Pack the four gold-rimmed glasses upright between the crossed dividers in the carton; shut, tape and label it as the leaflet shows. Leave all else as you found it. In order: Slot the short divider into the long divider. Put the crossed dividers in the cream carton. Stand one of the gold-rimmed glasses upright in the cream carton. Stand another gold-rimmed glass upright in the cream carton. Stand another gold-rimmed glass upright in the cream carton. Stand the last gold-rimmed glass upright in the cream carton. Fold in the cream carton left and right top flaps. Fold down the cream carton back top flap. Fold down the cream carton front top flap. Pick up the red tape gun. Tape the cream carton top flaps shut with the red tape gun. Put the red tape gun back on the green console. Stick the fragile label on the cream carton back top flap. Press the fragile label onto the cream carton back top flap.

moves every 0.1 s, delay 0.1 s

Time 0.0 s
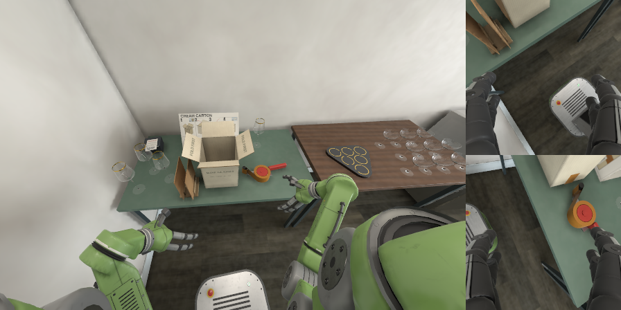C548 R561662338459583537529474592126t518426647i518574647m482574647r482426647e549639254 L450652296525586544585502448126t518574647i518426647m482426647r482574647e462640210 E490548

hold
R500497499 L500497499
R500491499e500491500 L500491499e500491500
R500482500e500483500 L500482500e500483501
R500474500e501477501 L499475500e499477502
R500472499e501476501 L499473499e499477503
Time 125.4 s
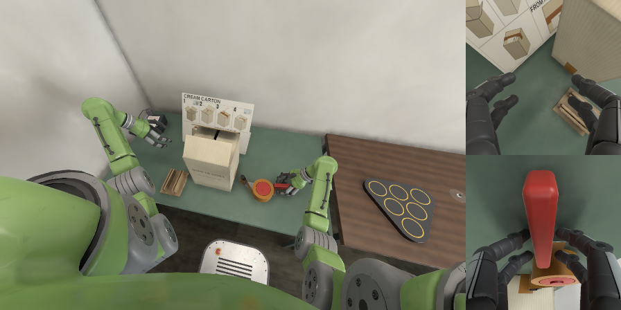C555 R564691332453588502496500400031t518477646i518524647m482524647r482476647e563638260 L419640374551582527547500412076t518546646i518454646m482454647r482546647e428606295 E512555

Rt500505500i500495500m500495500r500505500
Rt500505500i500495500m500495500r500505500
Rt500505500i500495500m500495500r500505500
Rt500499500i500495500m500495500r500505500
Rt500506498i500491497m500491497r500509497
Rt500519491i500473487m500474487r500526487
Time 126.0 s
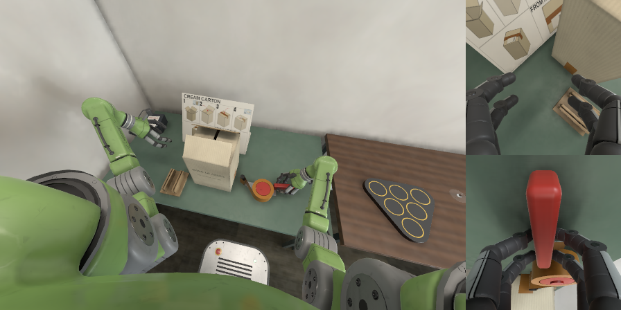C555 R564691333453588502496500400019t518482647i518517647m482517647r482482647e563638260 L419640374551582527547500412076t518546646i518454646m482454647r482546647e428606295 E512555

Rt500530484i500460475m500460475r500541474
Rt500532481i500457471m500457471r500544470
R500495499t500531482r500543471 L502496499500501500500
R500488499 L506490499500502500500
R501481499500501500500t500530483r500542472 L514479502500504499500
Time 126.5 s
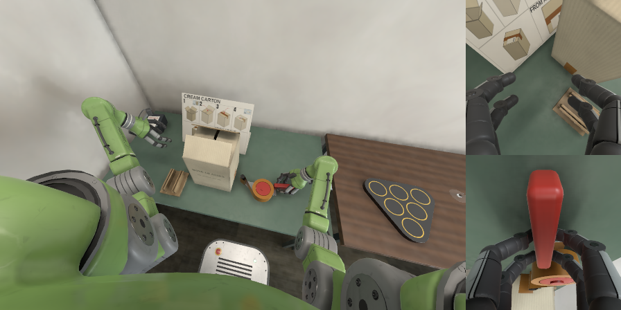C555 R564691332453588502496500400015t518485645i518516646m482516646r482485646e563638260 L419639374551582526546500411076t518546646i518454646m482454647r482546647e428606295 E512555

R501476499499505500500 L523468506500506498500
R501475499496512501500 L532460511500507498500
R502474499494521501500 L540457516500508498500
R505475500493528502500 L545457519501508498500
R506474501493530503500 L548460520501508498500
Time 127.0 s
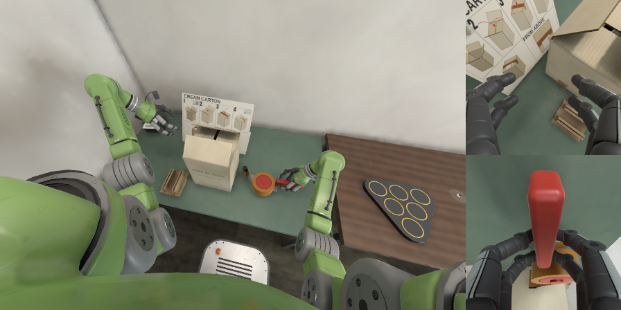C555 R565679332456589507475495403015t518485645i518516646m482516646r482485646e563636259 L434622380556580520536498407076t518546646i518454646m482454647r482546647e431595300 E512555

R507474501493531504500 L551464520501508498500
R509472502493531504500e501496497 L553468520501507497500e516482524
R510472502493530506500e502499499 L555473519501507497500e518487523
R511471503494530507500e504498502 L558478518501506497500e521490522
R513471504494530508500e504497501 L561484514501506497500e524493518
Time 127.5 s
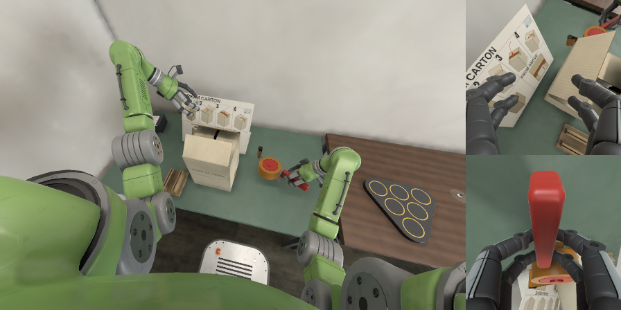C555 R569665334458589520429482432015t518485645i518516646m482516646r482485646e563633256 L461605391561578513523498403076t518546646i518454646m482454647r482546647e439583311 E512555

R513471505494530508500e504496502 L563490510501506497500e525499515
R514471505495530509500 L564497504501506497500
R514471505495530510500 L564502499501505496500
R514472505495530510500 L564506494501505496500
R514473506496529511500 L563507489501506496500
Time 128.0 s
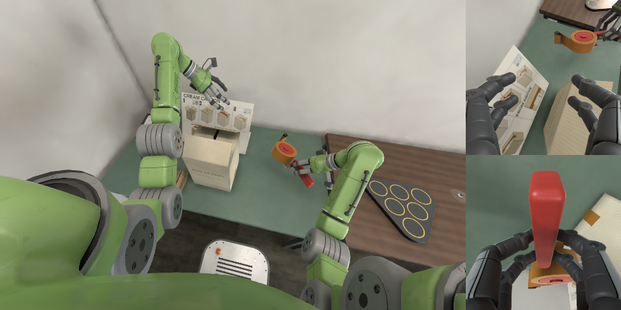C555 R575651337460586532409465480015t518486645i518516646m482516646r482485646e565630256 L493603394566575507513498401076t518546646i518454646m482454647r482546647e452582317 E512555

R514473506496529511500 L563507485501506495500
R514474506496529512500 L561505482501506495500e525516496
R513475506496529513500 L559501481501506495500
R513476507497529513500 L554496482501506495500
R512477507497528513500 L542493485501505496500
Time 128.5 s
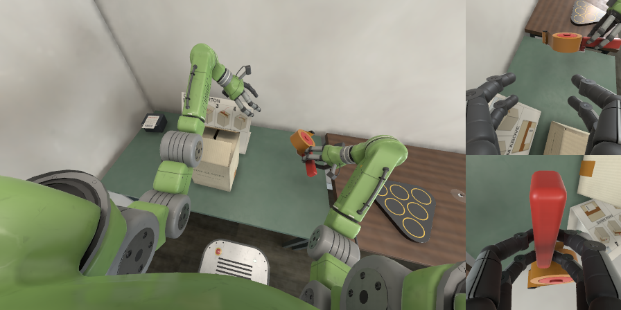C555 R583639342463582544420448530015t518486645i518516646m482516646r482485646e567624257 L525605387572570500502499400076t518546646i518454646m482454647r482546647e465588316 E512555

R512478507497527514500 L528493489501504497500
R511479507497527514500 L515495493501502498500
R510480507498527514500
R510481507498527515500
R510482507498527516500 L498499499
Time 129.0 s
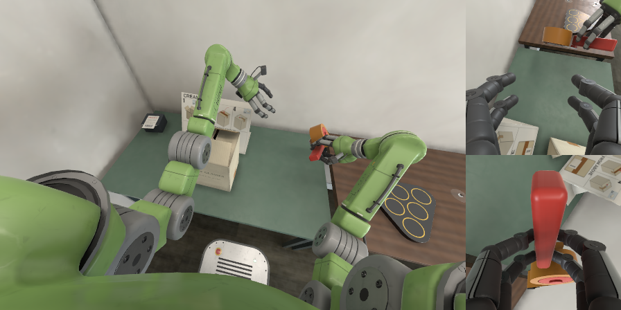C555 R589629347467577555459436565015t518486645i518517646m482516646r482485646e569619258 L536603383574567498497500400076t518546646i518454646m482454647r482546647e471589315 E512555

R510482507498527516500
R510483506498526517500
R509484506499525517500
R509485507499525517500
R508485507499525518500t500529484m500458471
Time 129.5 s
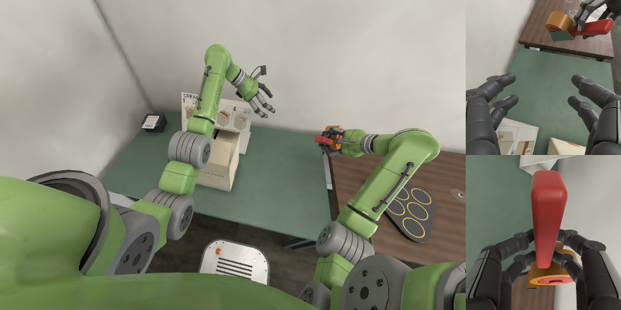C555 R595620352473570566519437575015t518486645i518517646m482515646r482484646e571616258 L536603383574567498497500400076t518546646i518454646m482454647r482546647e471589315 E512555

R509485506500525519500
R509486506500524519500
R508487506500523519500
R508487506500523520500
R508488506501523521500
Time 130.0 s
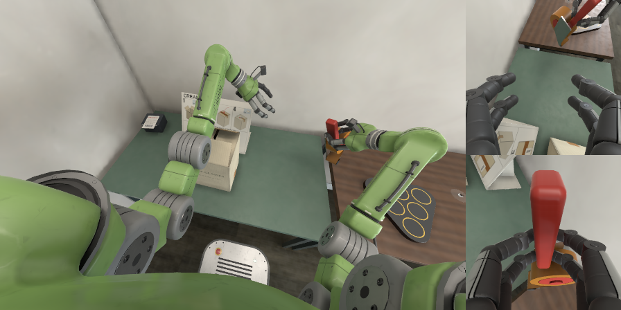C555 R599615356479564574564452560015t518486645i518517646m482515646r482484646e571614257 L536603383574567498497500400076t518546646i518454646m482454647r482546647e471589315 E512555

R509487506501522521500
R509488506501522522500
R509488506502521522500
R510488506502521522500
R511488506502520523500
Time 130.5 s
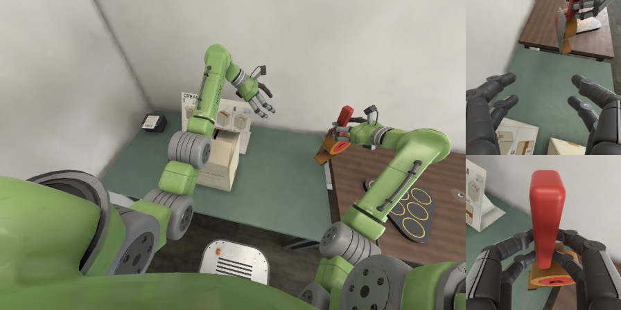C555 R605609360485556582595484528015t518485645i518516646m482516646r482485646e571612257 L536603383574567498497500400076t518546646i518454646m482454647r482546647e471589315 E512555

R511487505503520524500
R512487505504519524500
R513487505504518525500
R514486505504517525500
R515485505504515524500
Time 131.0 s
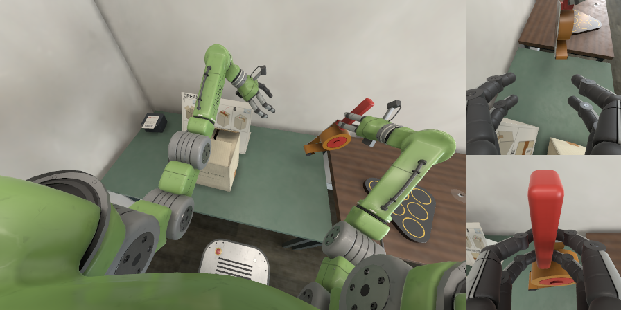C555 R612604364491546588596527496015t518485645i518516646m482516646r482485646e572610256 L536603383574567498497500400076t518546646i518454646m482454647r482546647e471589315 E512555

R514486504504512520500
R511489502503509515500
R505493500502505509500
hold
R499497498
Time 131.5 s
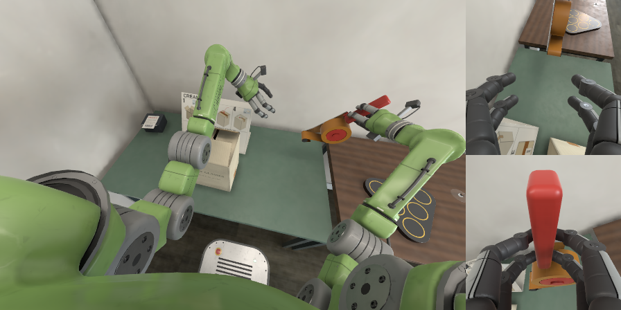C555 R618599366494540592583553483015t518485645i518516646m482516646r482485646e574608257 L536603383574567498497500400076t518546646i518454646m482454647r482546647e471589315 E512555

hold
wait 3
R498498499 L498499498
L497499498
hold
hold
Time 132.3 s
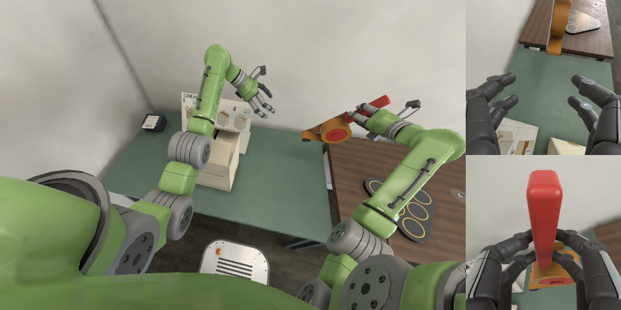C555 R618599366494540592583553483015t518485645i518516646m482516646r482485646e574608257 L536603383574567498497500400076t518546646i518454646m482454647r482546647e471589315 E512555

R498498499
hold
B497505499
B492514499
B486525498
B480535497
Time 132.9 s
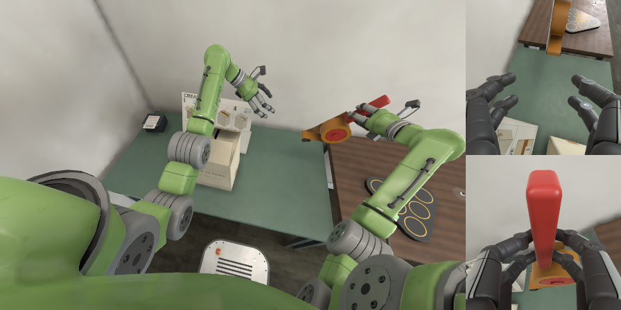C555 R617600365494540591583553483015t518485645i518516646m482516646r482485646e573608257 L535603383574568497497500400076t518546646i518454646m482454647r482546647e469589314 E512555

B475544496
R495496497 B470551496
B468556495
B466559495
R500499499500501501500t500528485i500457471m500457470 B466560495
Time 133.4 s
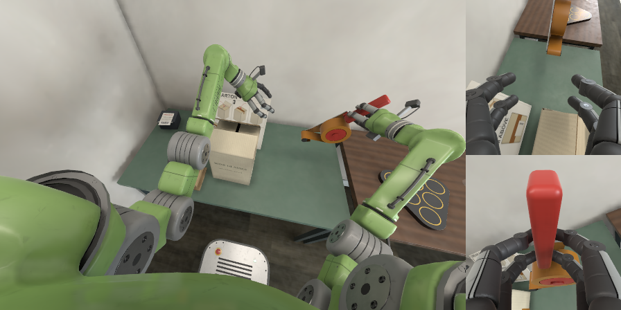C555 R617599366494540592583552483015t518485645i518516646m482516646r482485646e577608259 L535603383574567498497500400076t518546646i518454646m482454647r482546647e473589316 E512555

B465560495
L499499499 B467557495
B470553495
B473547496
B477540496
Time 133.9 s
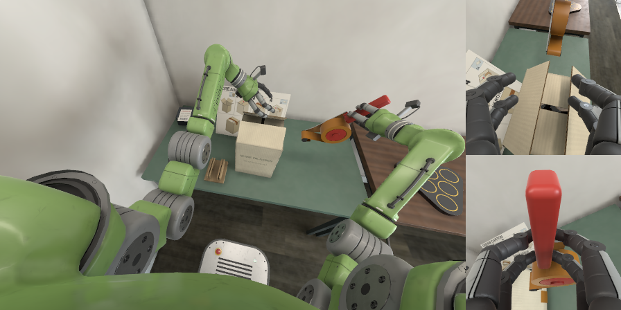C555 R618598366495540592583553482015t518485645i518516646m482516646r482485646e575608258 L536602384574567498497500400076t518546646i518454646m482454647r482546647e472589316 E512555

B482530497
B489520498
B495509500
hold
hold
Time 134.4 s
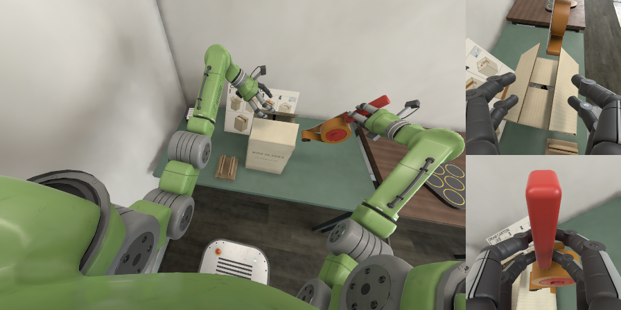C555 R618599366495540592583553482015t518485645i518516646m482516646r482485646e575608258 L536603384574567498497500400076t518546646i518454646m482454647r482546647e472589316 E512555

hold
hold
hold
hold
hold
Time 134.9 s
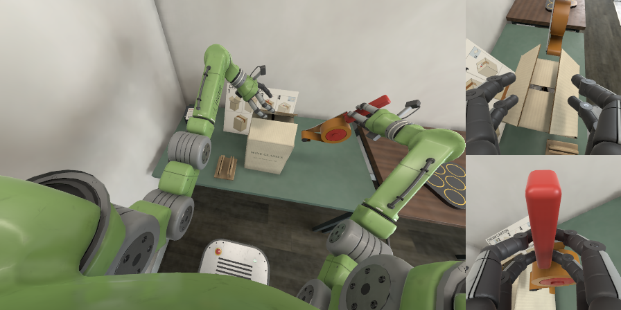C555 R617599366494540592583553482015t518485645i518516646m482516646r482485646e574608257 L536603383574567498497500400076t518546646i518454646m482454647r482546647e471589315 E512555

hold
hold
hold
R493505500501500500500 L498506500
R488512502e493512498 L498514501e500502502
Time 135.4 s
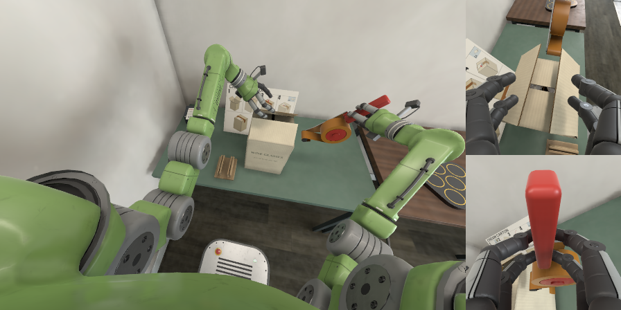C555 R617599366494540592583553482015t518485645i518516646m482516646r482485646e573608257 L536603383574567498497500400076t518546646i518454646m482454647r482546647e470589315 E512555

R485517504502501499500 L498525503
R486514505 L498532503
R491509502 L498536502
R496502500 L499534500
L499530498
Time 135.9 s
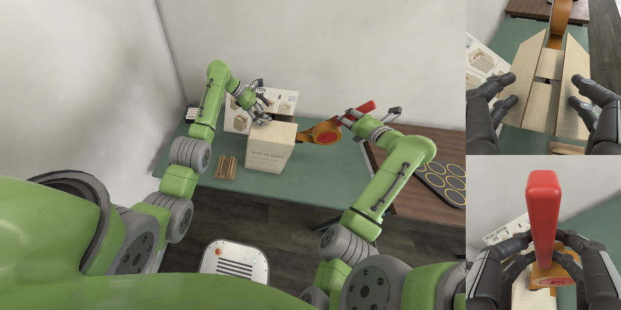C555 R612606368496538592584552482015t518485646i518516646m482516646r482485646e570613255 L536617385574567497497500400076t518546646i518454646m482454647r482546647e470593314 E512555

L499525498
L499519499500501500500
L499513499
hold
hold
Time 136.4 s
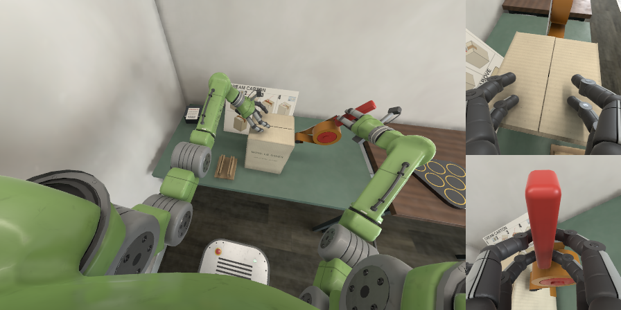C555 R612606368496538592584552482015t518485646i518516646m482516646r482485646e570613256 L536625385575567497496500400076t518546646i518454646m482455646r482545646e470598314 E512555

Lr500502500
Lm500498500
hold
hold
hold
R499498500 Lm500497501r500503501
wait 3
R494499500 L499505499m500496500
R489499501501499501500 Lr500504500
R489499501502498504500
R492500501504498508500e500499500 Le501507501
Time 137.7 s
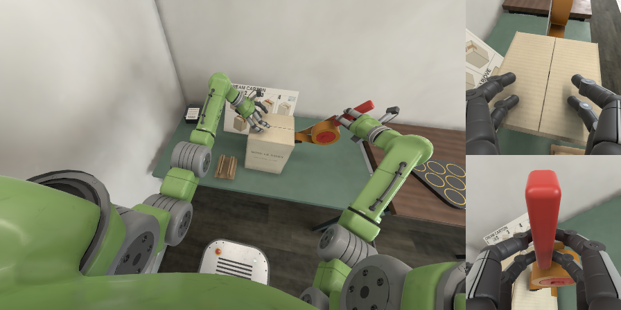C555 R610606369495538592583553483015t518485646i518516646m482516646r482485646e569613256 L536625386575567497496500400076t518546646i518454646m482455647r482545647e470598314 E512555

R494502501505497512500 Lm500495500r500504500
R494501501506497513500
R495495500504497510500t501531483i500460473
R495489500i500462475r500540472
R494483501i500464477m500457473
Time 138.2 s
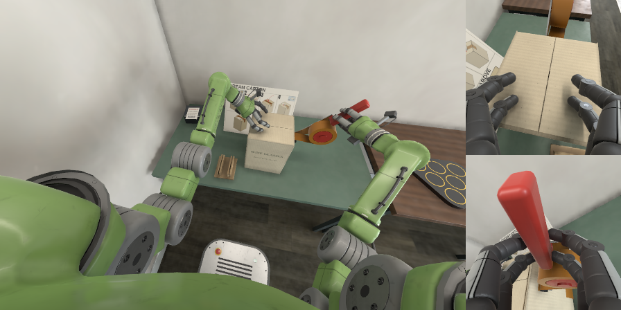C555 R608605369485530594575565491015t517482647i518513644m482517644r482485646e569613255 L535625386574567497496500400076t518546646i518454646m482454647r482545646e470599314 E512555

R494481501501500502500 Lr500505500
R494480501
R494480500501500502500
R495482500500500501500 Lr500505501
R495483500499501500500
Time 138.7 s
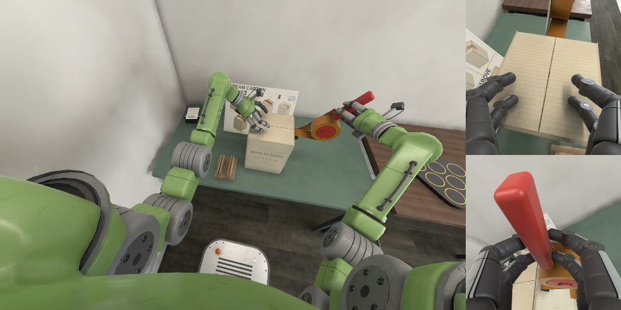C555 R607597369486531594577563491015t517482647i518513644m482517644r482486646e570609257 L535625386574567497496500400076t518546646i518454646m482454647r482546646e470599314 E512555

R496485501497502495500
R496487501496504489500 Lm500496500
R493486501495504485500t501534481
R490485501495503484500
R482478502496502484500t501532481i499461475m499459474r499542471
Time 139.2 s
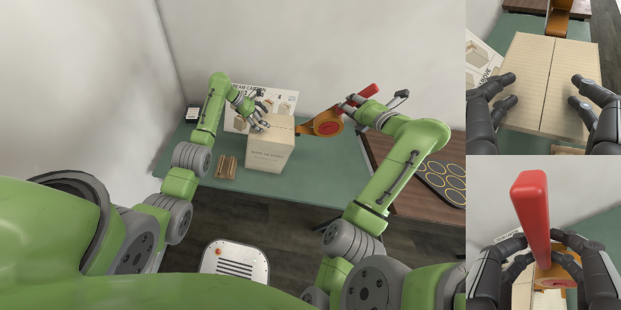C555 R605591370497539592587547483015t518484646i518515645m482515644r482485646e569606259 L536625386575567497496500400076t518546646i518454646m482453647r482546647e470599314 E512555

R474475504496501483500
R468473505496500482500
R466476506496500481500 Lr500506500
R464480506496500481500 Lm500497500
R463482507497500482500
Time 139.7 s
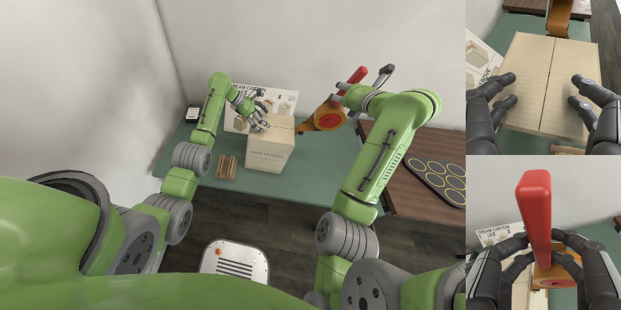C555 R594581372510544589596519480015t519484646i518515645m482516644r482485646e564602262 L536625386575567497496500400076t518546646i518454646m482453647r482546647e470599314 E512555

R463487507497500483500 Lm500498500
R464490506497500485500
R468494505497500489500
R473497504498500493500
R481502503499500495500
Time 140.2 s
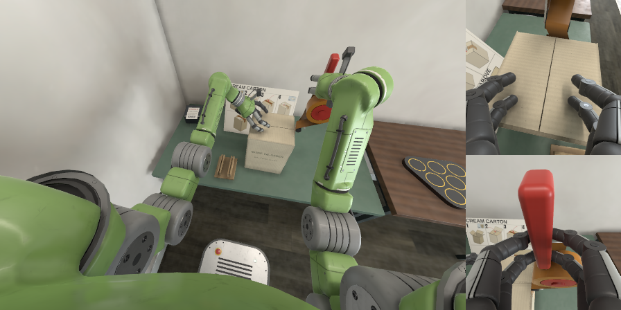C555 R576575376522544587597491479015t519485646i518516645m482516645r482485646e556600266 L536625386575566497496500400076t518546646i518454646m482453647r482546647e470599314 E512555

R486505502500500495500
R489507502499500496500
R489507501499499496500 Lm500499500r500506500
R485504502499499497500
R480504503
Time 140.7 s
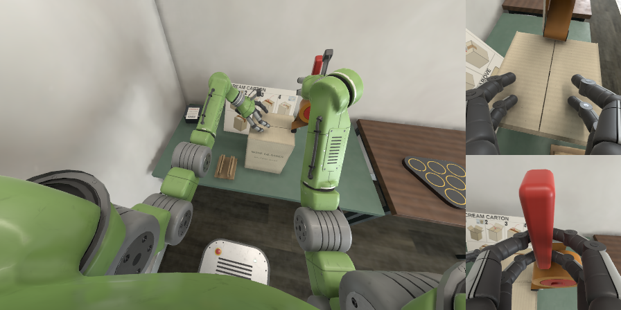C555 R569577377526544586596484480015t519485646i518516645m482516645r482485646e552602267 L536625386575566497496500400076t518546646i518454646m482453646r482546647e470599314 E512555

R478504505499500498500
R477504505
R477504505499499499500 Lr500507500
R478504505499498499500 Lm500500501
R481504505
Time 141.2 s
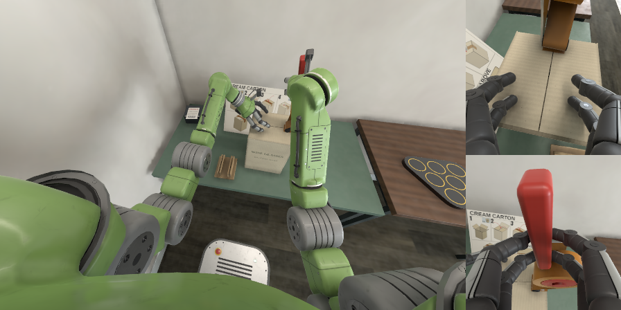C555 R559577379527543586596480480015t519485646i518516645m482516645r482485646e548601269 L536625386575566497496500400076t518546646i518454646m482453646r482546647e470599314 E512555

R484504504
R490504502 Lm500501500
hold
R499504500499500500500
hold
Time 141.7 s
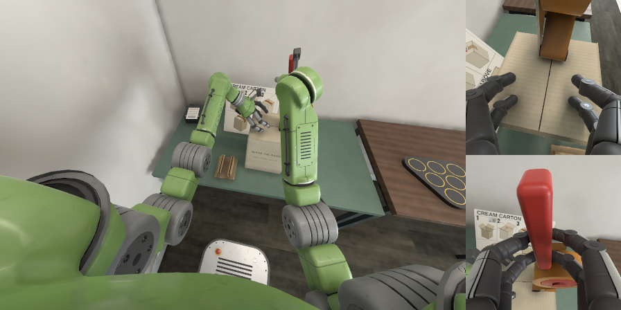C555 R552577381526543586596479481015t519485646i518516645m482516645r482485646e546601270 L536625386575566497496500400076t518546646i518454646m482453647r482547647e470599314 E512555

hold
L499498496500499500500m500501500
L499493493500499498500
L501491482501496491500r500503500
R499504500m500459475r500542470 L502492470502494483500r500497500
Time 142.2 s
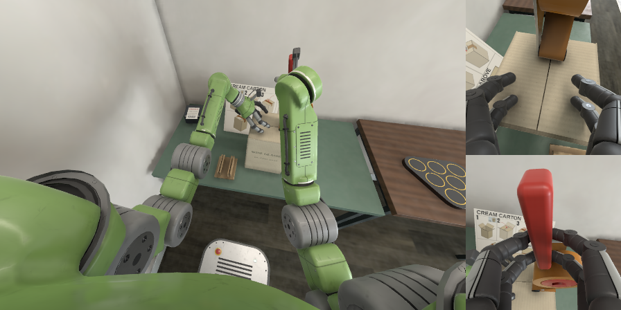C555 R552577381527543586596478482015t519485646i518516645m482516645r482485646e545601269 L536623384576565498497500400076t518546646i518454646m482454647r482552647e469602310 E512555

R493504500500500500500 L502497457503491475500r500495500
R487505502499500499500 L502500452503489470500t500500501r500495500
R480506504499500498500 L502506454503489468500
R475506505499499498500 L502509462503490469500
R473507506499499497500 L501512473501492476500
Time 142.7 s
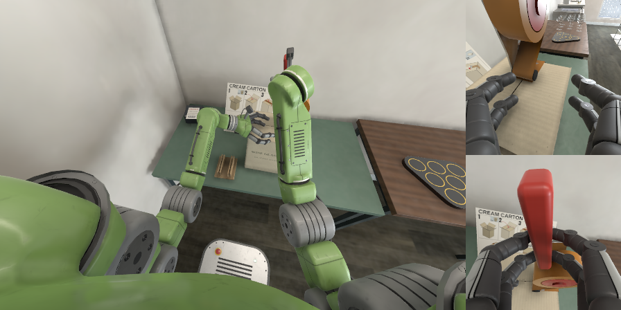C555 R548577382528543586595476482015t519485646i518516645m482516645r482485646e543600271 L538622366594530514514503401076t518546647i518454646m482454647r482547647e462622284 E512555

R473507507499499497500 L501512483501495484500
R473507507499500498500 L501509492501498491500
R473508506499500498500 L501508496
R473508506499499498500 L501506498
R473508506499499498500
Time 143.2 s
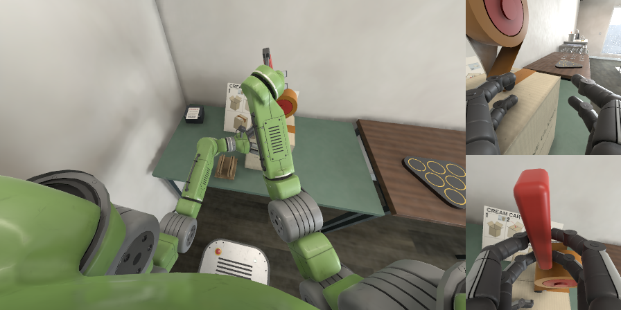C555 R533578385530543585593469483015t518484646i518515645m482517645r482486645e536598275 L538626358597505523523501403076t518546647i518454646m482453647r482547647e459630270 E512555

R473509506499499498500 L501505499498501500500
R473510507499499497500
R473510507499499497500r500540472 Lm500502500
R474510506498499497500
R474511506498500497500 Lm500503500
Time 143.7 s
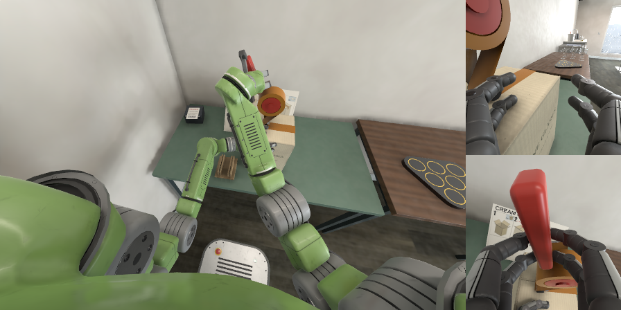C555 R521580388532542585591461485015t518484646i518515645m482518645r482487645e530596278 L538626359597505523523502403076t518546647i518454646m482453647r482547647e459630270 E512555

R473511506499500497500 L501505499
R473510506499499498500
R474510506499499498500i500461476 Lm500503500
R474510506499499498500
R474510506499499497500
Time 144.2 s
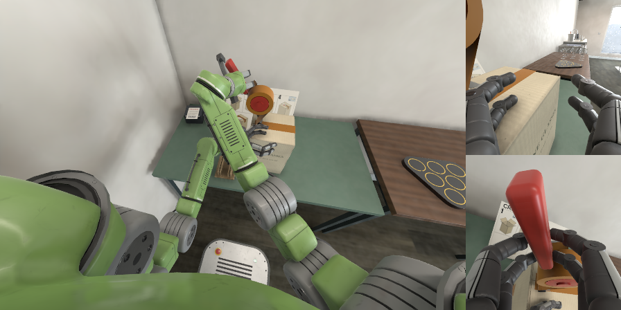C555 R508582391536540584586451486015t518484646i518515645m482518645r482487645e522593281 L538626359597505523523502403076t518546647i518454646m482453646r482547647e459630270 E512555

R478508506499500495500 Lm500503500
R482506504499502493500
R485504504499503490500 Lm500504500
R486502503500502489500
R486502503500502490500
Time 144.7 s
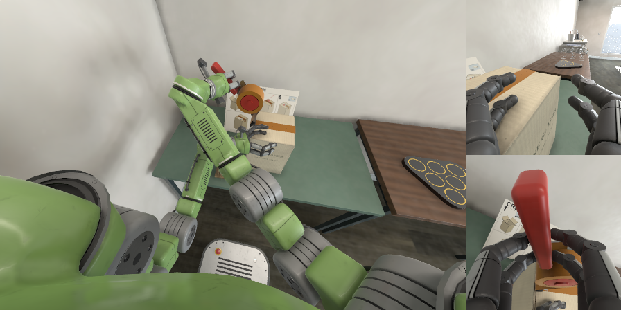C555 R497585393544537582577438486015t518484646i518515645m482517645r482486645e514589284 L538626359597505523523502403076t518546647i518454646m482454646r482547647e459630270 E512555

R485503502500501492500t500530482i500458474r500542471
R486504501499500493500i500457472m500458474
R487507501499500494500
R490510501499500494500
R492511501499500494500
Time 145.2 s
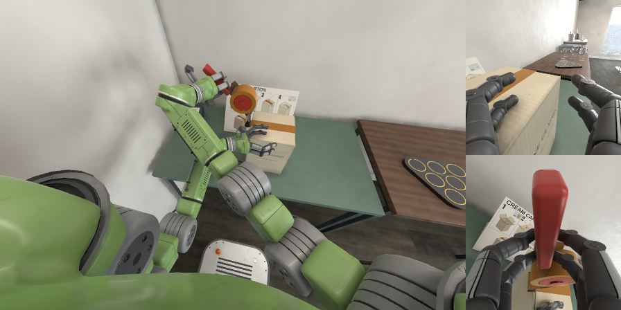C555 R489588394550531581568428485015t519486645i518517646m482516646r482485645e507586286 L538626358597505523523502403076t518546647i518454646m482454646r482547647e459630269 E512555

R496512500499500492500
R499509499500501489500
R503509498500502483500
R506508497501503480500
R507510497500503483500t499527484m500458472
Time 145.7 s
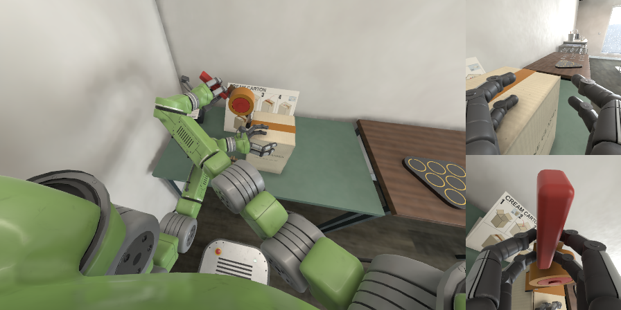C555 R487593395556523580555418485015t519487644i518518647m482516646r482485645e504586288 L538626358597505523523502403076t518546647i518454646m482454646r482547647e459630269 E512555

R506510498500502489500t499524487i500453470m500457471r500542473
R506512499 Lm500502500
R506515499
R506517499
R506517499i500452468m500458470
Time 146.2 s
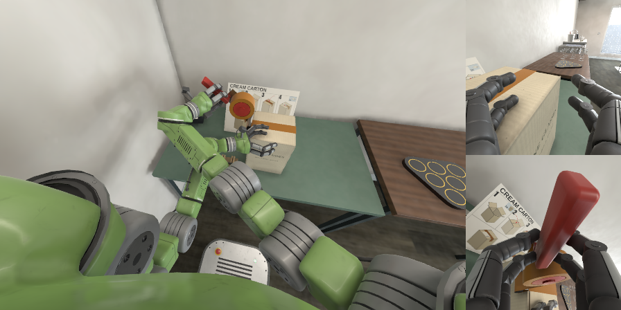C555 R488599394560515579545412482015t519490643i518521648m482515647r482484644e503589288 L539626358597504522522502403076t518546647i518454646m482454647r482547647e460630269 E512555

R505514498
R504510499499500497500
R501503499498499503500
R498496500498497510500
R495490500499497514500i500451466
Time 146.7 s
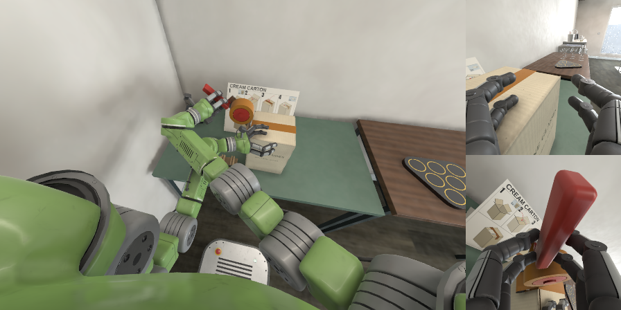C555 R488606395559517579548414483015t519489644i518520648m482516647r482484644e503591288 L539626358597505522522502403076t518546647i518454646m482454647r482547647e460630269 E512555

R493487500500497515500
R492477501500498513500
R491468501501499511500i501453467m501457470r501541474
R493458500502500511500 Lm500502501
R495456499502500511500
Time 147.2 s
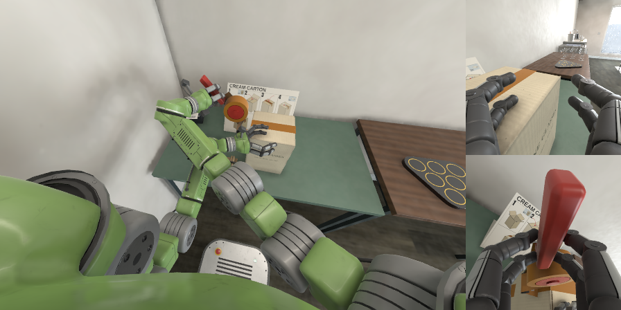C555 R483598396550531581569429485015t519488644i518519647m482516647r482485644e504587288 L538626358597505522522502403076t518546647i518454646m482454646r482547647e459630269 E512555

R498452499503500511500
R499453499503500511500i501453466m501457469r501541474 Lm500502500
R500463499502500508500
R501473499501500505500
R501487498500500502500
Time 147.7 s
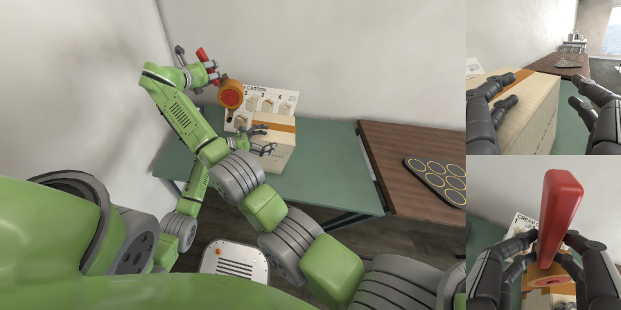C555 R481576396543537583581445482015t519488644i518519647m482516647r482485644e503577289 L538626358597505522522502403076t518546647i518454646m482454647r482547647e459630270 E512555

hold
hold
hold
Rt499525487i501453467m501457469r501541475 Lm500502499
hold
R503499498i501453466m501457469r501541475
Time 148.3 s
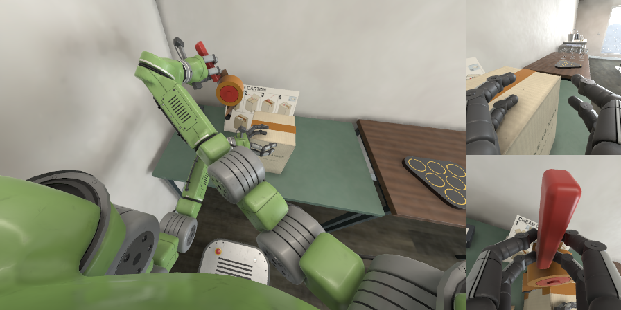C555 R481573396542538583583446483015t519487645i518518647m482516647r482484645e503575289 L538626358597505522522502403076t518546647i518454646m482454647r482547647e459630270 E512555

hold
R503499498
Rt499527485i501455467m501458470r501542473 Lm500502500
hold
hold
R505497497 L500502498
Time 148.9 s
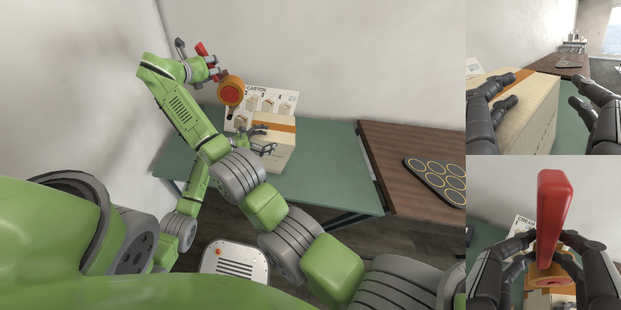C555 R482574396542538583583446483015t518486645i518517646m482515646r482484645e503576289 L538626358597505522522502403076t518546647i518454646m482454646r482547647e459630270 E512555

R512496495 L499496498
R525495492 L489492496
R539494488 L476490493
R551492482 L467491490499500501500m500499500
R558492478501500499500i501455467m501458470r501542473 L465491489499500502500
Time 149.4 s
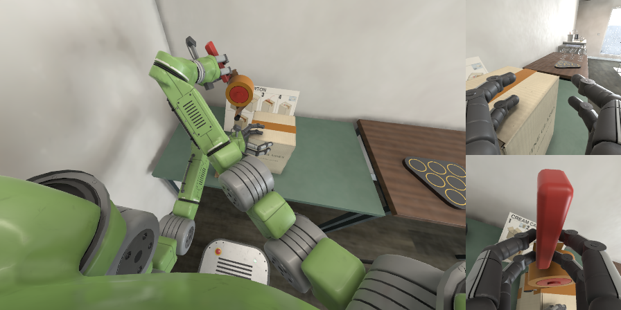C555 R496572391541538583583447483015t518486645i518517646m482515646r482484645e512585285 L530623356597506522522500403076t518546647i518454646m482455646r482546647e458629266 E512555

R561494477i501455467m501458470r501542473 L465490496497499509500
R562496477i501455467m501458470r501542473 L464488506494498518500
R562497478500501498500i501455467m501458470r501542474 L463487518491497525500
R561498478 L463488527489495529500
R561499477 L466490532489493530500
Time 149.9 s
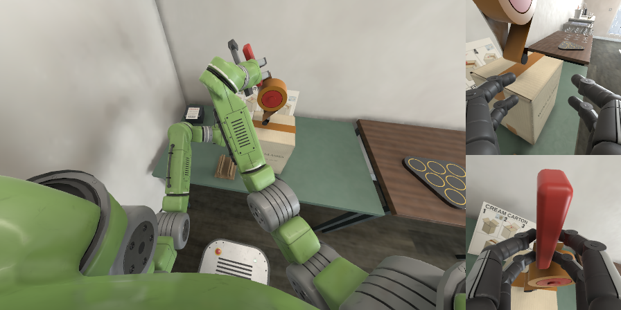C555 R523570382541536584583446483015t518486645i518517646m482515646r482484645e525596279 L513619360592532524526497403076t518546647i518454646m482455646r482546647e455624270 E512555

R561500477 L470494533490491530500
R561504476 L476496530491490529500
R560510476 L480497528492489528500
R552519476499501500500 L485497522494490523500
R541527477 L489497515496493517500
